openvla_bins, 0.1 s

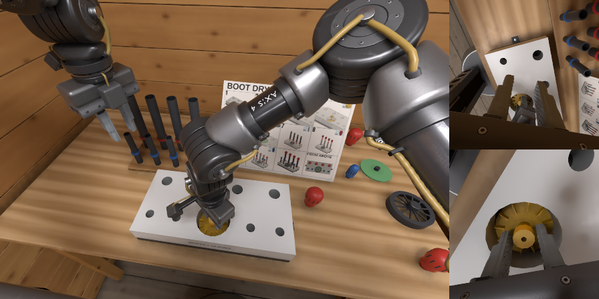R -31 187 524, 0 69 73, -67 -54 51, 33. L -216 -42 414, 0 68 73, 59 -59 55, 28. Base. Camera 579, 0 -69 -73

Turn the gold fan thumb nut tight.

128 128 127 127 99 98 75 128 128 128 128 128 128 66 128 128 128
